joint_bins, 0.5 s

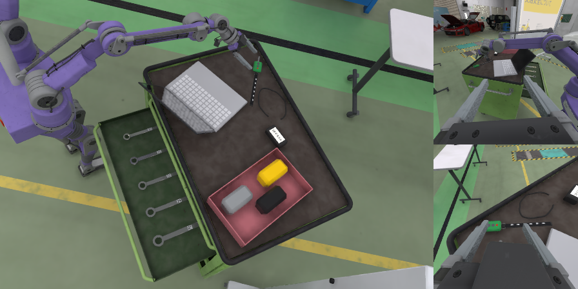R joints 11 54 92 -33 48 57, 792 -432 1011, 52 -52 -67, -77 -63 -11, 78. L joints 18 17 95 72 102 87, 502 113 1222, 6 -95 -31, -99 -9 10, 80. Torso joints 323. Camera -31 -1056 2209, 34 27 -90, 81 -56 14

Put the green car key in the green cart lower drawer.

121 156 118 120 127 108 249 128 128 128 128 128 128 255 128
